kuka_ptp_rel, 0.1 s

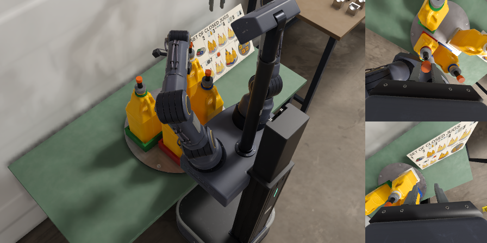R joints 7 19 2 67 -21 92 17, 484 -354 491, 0 0 -100, -38 -93 0, 43. L joints -38 0 6 108 -14 86 74, 275 87 481, -1 0 -100, 46 -89 0, 26. Torso joints 573. Base. Camera -451 778 1620, 42 -41 -81, -70 -71 0

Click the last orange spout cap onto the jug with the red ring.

L: PTP_REL {A1 0.20, A2 0.03, A3 -0.16, A4 1.15, A5 -0.12, A6 -1.22, A7 -0.04}
L: GRIP(0.0)
